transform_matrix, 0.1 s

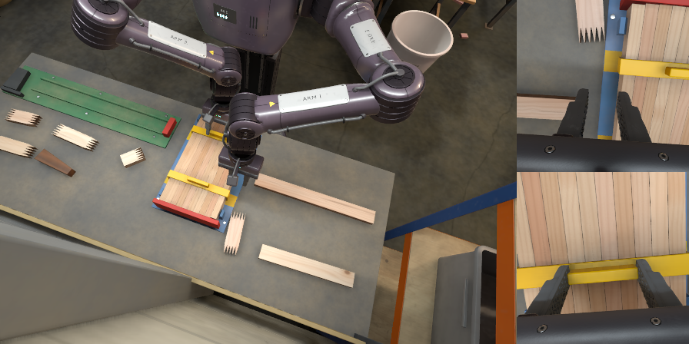R 316 3 87, 25 -2 -97, 0 -100 2, 69. L 468 130 155, 15 0 -99, 0 -100 0, 30. Base. Camera 745 232 933, -38 -7 -92, -33 94 6
right matrix: 0.967 -0.004 0.253 0.316 0.002 -1.000 -0.024 0.003 0.253 0.024 -0.967 0.087; gripper: 0.069
left matrix: 0.989 -0.003 0.147 0.468 -0.003 -1.000 0.001 0.130 0.147 -0.001 -0.989 0.155; gripper: 0.030
base: 0.000 0.000 0.000

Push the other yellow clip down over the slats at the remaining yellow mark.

right matrix: 0.969 -0.004 0.249 0.317 -0.003 -1.000 -0.005 0.004 0.249 0.004 -0.969 0.085; gripper: 0.059
left matrix: 0.996 -0.003 0.091 0.478 -0.002 -1.000 -0.004 0.082 0.091 0.003 -0.996 0.149
